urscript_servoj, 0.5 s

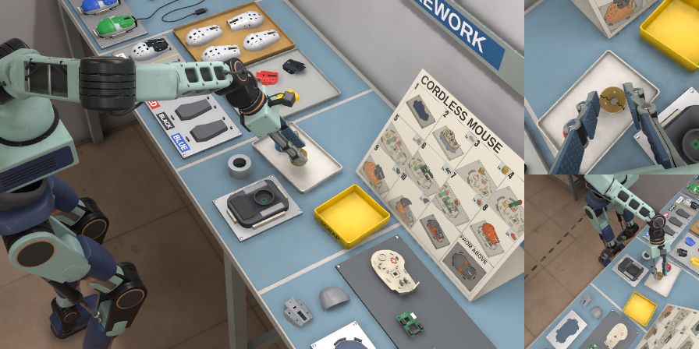R joints 76 63 62 113 -113 42 -99, 559 -294 75, 49 -27 -83, -48 -88 1, 38. Torso joints 387. Camera -140 -1243 1334, 35 56 -75, 85 -53 0
servoj([1.3270, 1.0936, 1.0899, 1.9687, -1.9725, 0.7404, -1.7365])
rq_move(184)
set_torso([0.387])

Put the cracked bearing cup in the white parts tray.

servoj([1.3058, 1.1413, 1.0471, 1.9559, -2.0510, 0.7353, -1.6880])
rq_move(198)
